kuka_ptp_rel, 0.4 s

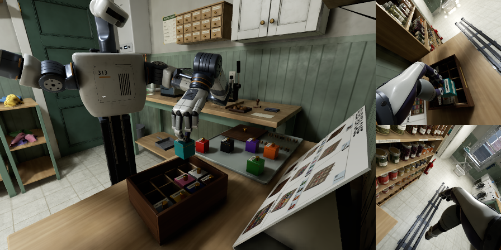R joints 146 65 -117 115 -97 114 -78, 445 -392 355, 0 0 -100, 42 -91 0, 96, tips 15 -12 123, 21 106 124, 4 106 125, -13 107 122, -28 104 102. L joints 67 38 -52 100 83 -79 -12, 553 104 180, -1 1 -100, -41 91 1, 5, tips 14 -35 124, 24 -55 125, 6 -57 125, -10 -42 59, -22 -40 54. Torso joints 661. Base. Camera 970 -127 376, -82 48 -32, 51 86 -1

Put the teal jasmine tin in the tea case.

R: PTP_REL {A1 0.04, A2 -0.06, A3 0.05, A4 0.07, A5 0.08, A6 0.07, A7 0.11}
L: PTP_REL {A1 2.20, A2 -10.83, A3 -3.17, A4 -12.01, A5 -4.09, A6 2.21, A7 -2.55}
L: GRIP(0.0)
